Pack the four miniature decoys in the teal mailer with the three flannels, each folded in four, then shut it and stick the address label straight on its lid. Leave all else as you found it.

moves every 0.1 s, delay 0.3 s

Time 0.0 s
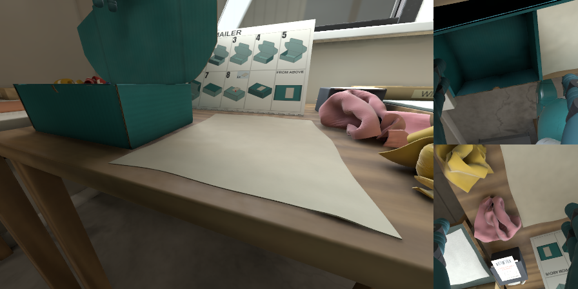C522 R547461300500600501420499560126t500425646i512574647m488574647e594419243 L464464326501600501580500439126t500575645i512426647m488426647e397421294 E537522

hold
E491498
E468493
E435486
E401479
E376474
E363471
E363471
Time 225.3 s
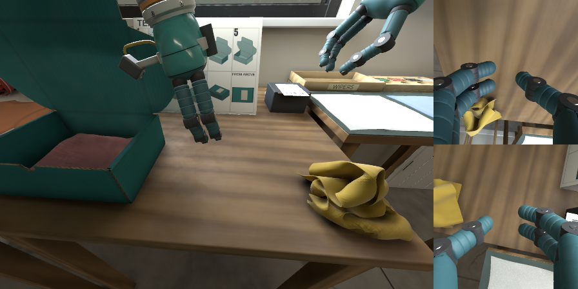C538 R562519335454588492482500598029t500477646i512522647m488522647e626465275 L499538304528596497501503600022t500520645i512481646m488481647e421449279 E488538

L536522501498511489500
L536522502497509489500
L533522501497508489500
L529519501498507490500
L522514501499505493500
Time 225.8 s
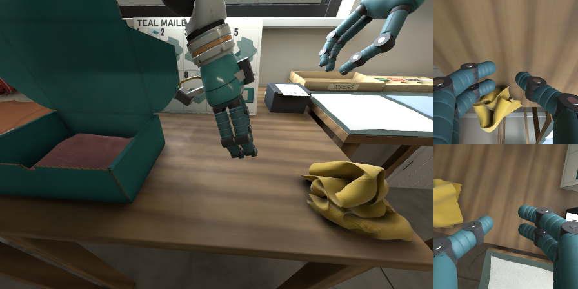C538 R562519335454589492482500598029t500477646i512522647m488522647e626465275 L517547304541590487527501596022t500520645i512481646m488481647e429466282 E488538

L515510500499504495500
L508505500
hold
hold
hold
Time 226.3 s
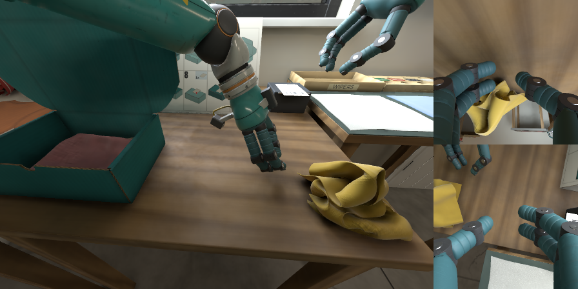C538 R562519335454588492482500598029t500477646i512522647m488522647e626465275 L531555304552582478538500592022t500520645i512481646m488481647e438483282 E488538

L502501499
L506503497
L509505495
L510505495
L511504494
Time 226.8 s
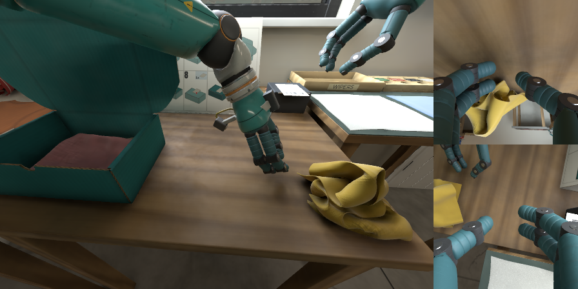C538 R562519335454588492482500598029t500477646i512522647m488522647e626465275 L532556304553582478539500592022t500520645i512481646m488481647e439484281 E488538

L511503494
L511502495
L510502495
L508501496
L505501497i500498501
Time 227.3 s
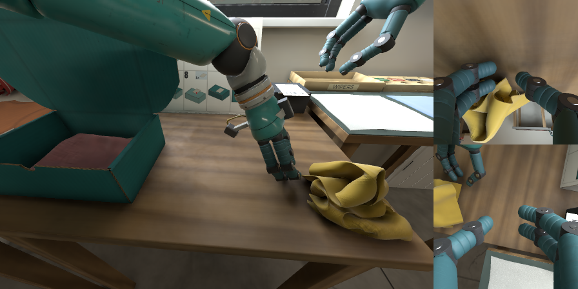C538 R562519335454588492482500598029t500477646i512522647m488522647e626465275 L538558301553582478538500592022t500520645i512482646m488481647e443485281 E488538

L503501498
hold
Li500497502
R500500500
Lt500503500i500493502m500497500
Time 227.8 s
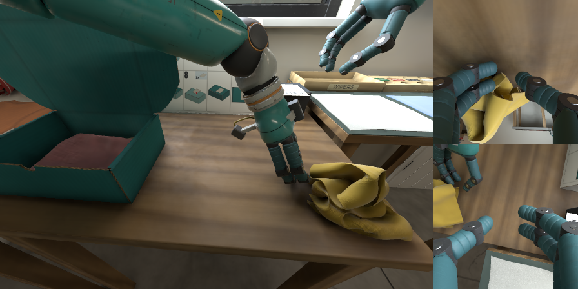C538 R562519335454588492482500598029t500477646i512522647m488522647e626465275 L541558299553582478538500592021t500520645i512482646m488481647e446485281 E488538

L500501498
L499501497t500504500i500490502m500496500
L498501497t500504500i500489501m500496500
L498501498i500489501
Li500490501
Lt500501500i500492501
hold
